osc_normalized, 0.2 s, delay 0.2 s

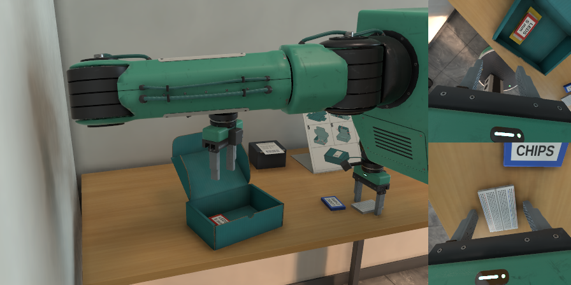R 356 -208 14, 0 -1 -100, 99 -14 0, 81. L 397 296 228, 0 0 -100, 43 -90 0, 59. Base. Camera -419 788 649, 82 -47 -34, -50 -87 0

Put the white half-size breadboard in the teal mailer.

[-0.006, -0.001, 0.004, -0.001, 0.003, 0.000, 0.39, 0.000, 0.000, 0.000, 0.000, 0.000, 0.000, -0.07, 0.000, 0.000, 0.000]
